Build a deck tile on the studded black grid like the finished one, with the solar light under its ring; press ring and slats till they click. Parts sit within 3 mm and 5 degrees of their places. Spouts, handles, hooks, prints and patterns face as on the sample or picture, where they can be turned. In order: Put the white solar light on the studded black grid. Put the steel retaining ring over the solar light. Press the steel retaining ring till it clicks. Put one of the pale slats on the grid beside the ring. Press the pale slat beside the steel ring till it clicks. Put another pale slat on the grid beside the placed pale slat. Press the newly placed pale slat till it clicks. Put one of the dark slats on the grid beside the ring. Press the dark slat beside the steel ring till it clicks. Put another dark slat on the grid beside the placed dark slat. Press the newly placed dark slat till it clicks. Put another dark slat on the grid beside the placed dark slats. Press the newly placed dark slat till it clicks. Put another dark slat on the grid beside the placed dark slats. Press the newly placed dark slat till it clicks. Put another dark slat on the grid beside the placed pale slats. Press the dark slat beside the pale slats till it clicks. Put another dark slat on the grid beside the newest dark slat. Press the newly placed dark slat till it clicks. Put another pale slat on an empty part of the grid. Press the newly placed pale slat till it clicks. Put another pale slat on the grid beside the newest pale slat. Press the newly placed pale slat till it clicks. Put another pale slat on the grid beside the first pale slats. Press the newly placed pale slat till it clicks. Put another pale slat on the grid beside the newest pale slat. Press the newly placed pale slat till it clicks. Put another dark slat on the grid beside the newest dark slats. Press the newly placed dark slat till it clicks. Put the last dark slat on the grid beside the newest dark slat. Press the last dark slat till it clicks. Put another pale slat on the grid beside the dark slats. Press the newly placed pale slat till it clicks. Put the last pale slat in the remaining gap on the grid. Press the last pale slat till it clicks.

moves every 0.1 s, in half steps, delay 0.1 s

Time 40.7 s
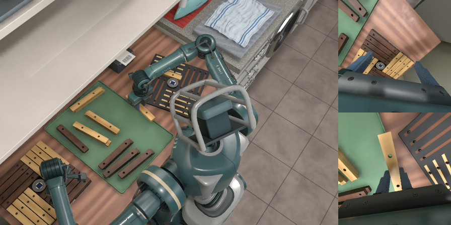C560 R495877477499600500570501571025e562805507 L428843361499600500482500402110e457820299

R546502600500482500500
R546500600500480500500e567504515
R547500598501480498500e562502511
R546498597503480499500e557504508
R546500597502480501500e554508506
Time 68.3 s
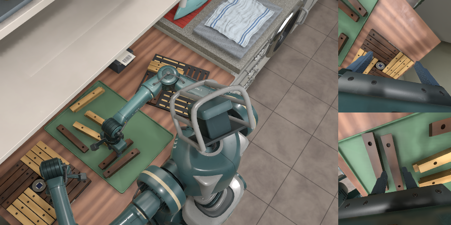C560 R469881418500600500425500566040e521814471 L428843361499600500482500402110e457820299

R500510500
R499520502
R499526502
R500524500
R503516499
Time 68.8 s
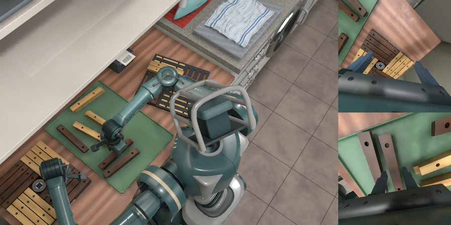C560 R469885419500600500425500566040e521815471 L428843361499600500482500402110e457820299

hold
R499502502
R499500502500500500460e497494496
R500500500
hold
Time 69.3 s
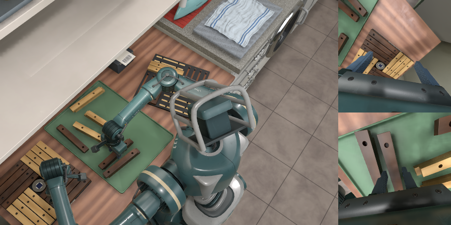C560 R469886419500600500425500566034e521816471 L428843361499600500482500402110e457820299

hold
hold
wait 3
R500486500
R501472503
R509460525500496500500
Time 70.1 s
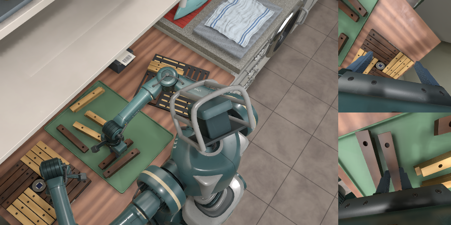C560 R469885419500600500425500566025e521815471 L428843361499600500482500402110e457820299

R518458551500494500500
R526470578500492500500
R533486595500490500500
R538496607501488498500
R538500607501488498500
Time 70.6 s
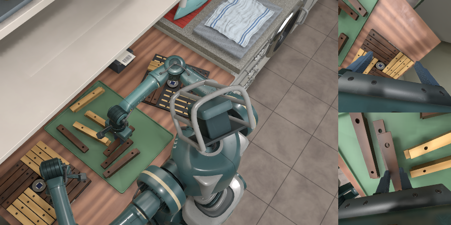C560 R474877434499600500421500561025e529810484 L428843361499600500482500402110e457820299

R539500605501488498500
R539500605500488500500
R536500606500488500500
R536500606500488500500
R539500605501488498500
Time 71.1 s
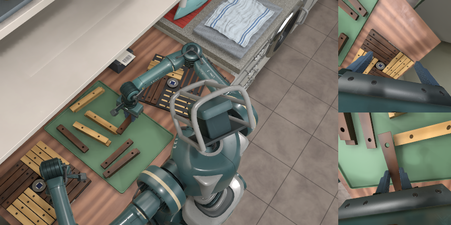C560 R484877461500600500415500552025e548810501 L428843361499600500482500402110e457820299

R539500605501488498500e568498534
R538500607500488500500e566496529
R536500606500488500500
R537500604502488501500
R537502604503488499500
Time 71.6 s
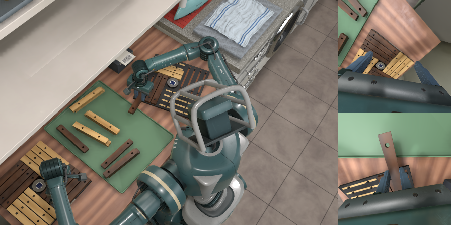C560 R494877489500600499409500542025e566811510 L428843361499600500482500402110e457820299

R535508596501490498500
R531516582500492500500
R518524551500494500500
R507526522
R500516504
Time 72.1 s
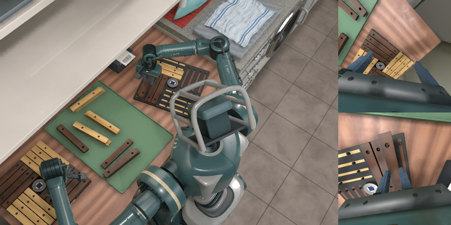C560 R502881511500600499406500535025e576814513 L429843361499600500482500402110e457820299

hold
R500500500
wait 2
R500504500
R500510500
R500516500
